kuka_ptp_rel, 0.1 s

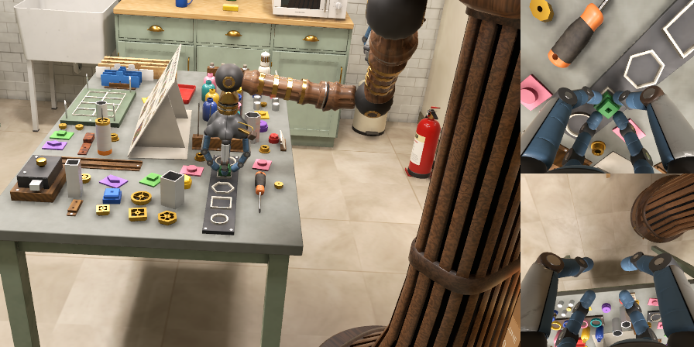R joints 68 80 -88 129 83 -98 -30, 525 -301 307, 0 0 -100, 0 100 0, 69, tips 0 -45 179, 44 0 179, 0 44 179, -44 0 179. L joints -57 46 98 108 -45 -97 -91, 573 304 46, 0 0 -100, -77 63 0, 34, tips 0 27 179, 26 0 179, 0 -26 178, -27 1 179. Torso joints 523. Base. Camera -680 1238 872, 67 -57 -48, -62 -78 6

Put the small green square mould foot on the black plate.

R: GRIP(69.0)
L: PTP_REL {A1 -0.22, A2 0.90, A3 -1.43, A4 1.64, A5 -1.41, A6 -1.82, A7 0.28}
L: GRIP(45.6)
L: SET_thumb({thumb_x 0.0, thumb_y 6.5, thumb_z 0.6})
L: SET_index({index_x 8.8, index_y 0.0, index_z 0.7})
L: SET_middle({middle_x 0.0, middle_y -7.7, middle_z 0.6})
L: SET_ring({ring_x -7.8, ring_y 0.0, ring_z 0.7})
